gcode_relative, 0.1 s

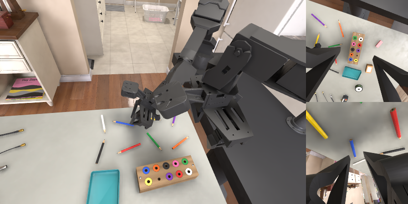R 486 -96 852, 54 -13 -83, 23 97 0, 28. L 345 89 1032, -7 1 -100, -2 100 1, 66. Camera 516 245 1315, -20 -66 -73, -98 18 10

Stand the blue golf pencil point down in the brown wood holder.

T1 G91 G1 X2.0 Y-1.8 Z-6.0 A0.5 B0.8 C-1.2 S28.0
